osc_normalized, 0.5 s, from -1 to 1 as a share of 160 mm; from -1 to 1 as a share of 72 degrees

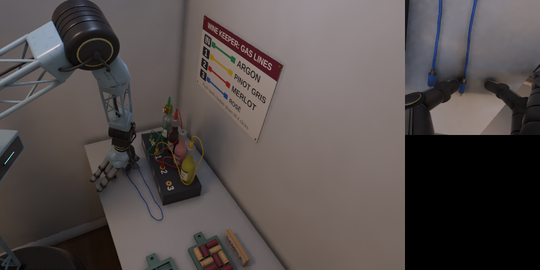R 437 374 16, -12 8 -99, -71 -70 2, 48, tips 0 -37 166, 30 121 161, 0 34 171, -30 117 163. Base. Camera 677 -432 942, 10 76 -64, 99 -3 12

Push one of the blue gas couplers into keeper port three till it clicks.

[-0.025, 0.008, -0.038, -0.018, 0.025, 0.005, 0.38, 0.000, 0.001, -0.045, 0.000, 0.023, -0.020, 0.000, 0.000, -0.064, 0.000, 0.017, -0.014, 0.000, 0.000, 0.000]
